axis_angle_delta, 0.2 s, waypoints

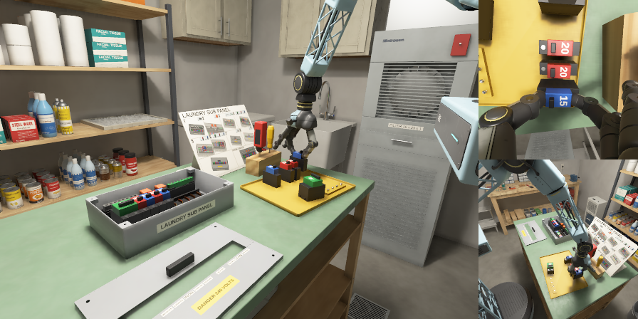R 579 -443 111, 4 -1 -100, 94 -34 4, 35, tips 0 -30 175, 30 108 170, 0 28 177, -30 104 173. Camera 252 626 424, 47 -82 -31, -86 -50 1

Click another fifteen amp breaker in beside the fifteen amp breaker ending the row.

position: 0.0 0.0 0.1; rotation: 0.66 0.75 0.06 0.1; gripper: 2.0; thumb: 0.0 2.7 -1.0; index: 0.0 -0.3 0.1; middle: 0.0 -4.1 -1.9; ring: 0.0 0.4 -0.3
